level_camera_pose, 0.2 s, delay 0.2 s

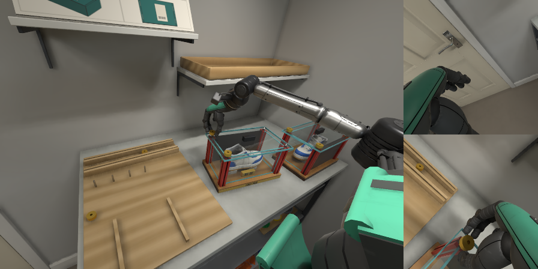R 69 318 555, 2 100 -1, -62 2 78, 28, tips 15 25 125, 23 68 126, 6 68 125, -10 41 64, -22 40 58. L -470 124 9, 0 100 0, 66 0 -75, 96, tips 15 12 123, 21 -106 124, 4 -106 125, -13 -107 122, -28 -104 102. Base. Head -42 26. Camera 495, 4 52 85, 100 -9 0
R517579389502600499438502578028t500500500i500500500m500500500r500500500l500500500 L382531252500600500566500425096t500500500i500500500m500500500r500500500l500500500 B500500500 E500500

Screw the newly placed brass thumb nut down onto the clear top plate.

R517580389501600500400501504028r500500502l501499501
